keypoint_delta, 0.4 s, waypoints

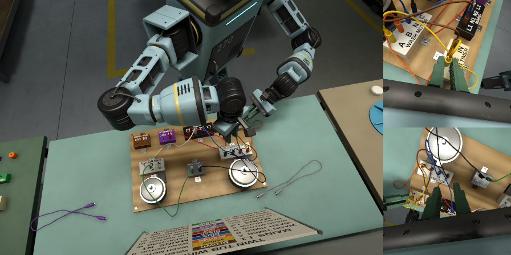R 102 681 331, 10 99 -10, -71 0 -70, 23. L 190 831 495, -69 65 -32, -42 0 91, 12. Base. Camera 916, -4 88 48, 100 5 0

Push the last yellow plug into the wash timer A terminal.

R500500500 L499525500506501489496500510 B500500500
